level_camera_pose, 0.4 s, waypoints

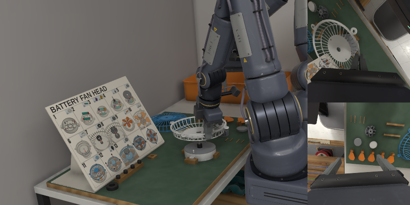R 300 406 1511, 0 100 0, -93 0 37, 110. L 125 461 1200, -7 94 33, 20 34 -92, 3. Base. Camera 590, -3 27 96, 99 11 0
R575602628500600500407500537110 L531615550493594533520534408003 B500500500

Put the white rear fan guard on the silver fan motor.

L531617550492594534520535408000
